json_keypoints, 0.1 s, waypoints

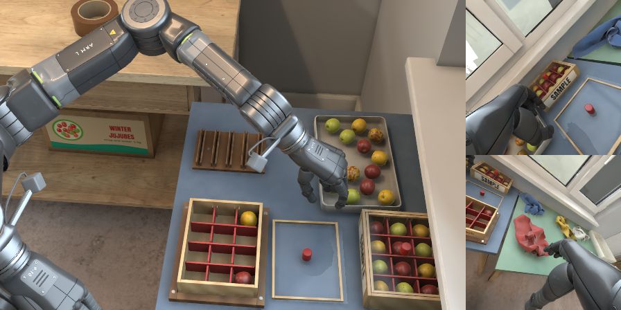R 429 -75 187, 0 0 -100, 100 -9 0, 96, tips 15 -12 123, 21 106 124, 4 106 125, -13 107 122, -28 104 102. L 709 343 87, 16 0 -99, -99 2 -16, 22, tips 15 -21 124, 15 -72 126, 7 -43 74, -10 -40 66, -21 -39 60. Camera 801 -382 1034, -24 61 -76, 93 36 0
{"right": {"points": [429.4, -75.3, 307.3, 371.4, -70.0, 187.5, 486.9, -80.3, 187.2], "thumb": [14.9, -12.0, 123.1], "index": [21.1, 105.6, 124.2], "middle": [4.0, 106.3, 125.3], "ring": [-12.5, 106.7, 121.6], "little": [-28.1, 104.4, 102.2]}, "left": {"points": [689.8, 343.5, 205.3, 688.9, 343.8, 83.6, 729.8, 342.8, 90.3], "thumb": [14.8, -21.4, 124.2], "index": [15.1, -72.3, 125.7], "middle": [6.7, -43.4, 73.7], "ring": [-9.9, -40.4, 65.8], "little": [-21.0, -38.9, 59.6]}}

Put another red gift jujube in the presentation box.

{"right": {"points": [429.5, -75.0, 307.7, 371.3, -70.8, 187.9, 487.0, -79.9, 187.6]}, "left": {"points": [712.3, 384.4, 205.7, 711.6, 384.4, 83.9, 751.5, 388.3, 90.5], "thumb": [14.7, -21.3, 124.2], "index": [15.1, -71.4, 125.7], "middle": [6.6, -43.6, 73.4], "ring": [-10.3, -40.4, 65.3], "little": [-20.7, -38.9, 59.6]}}
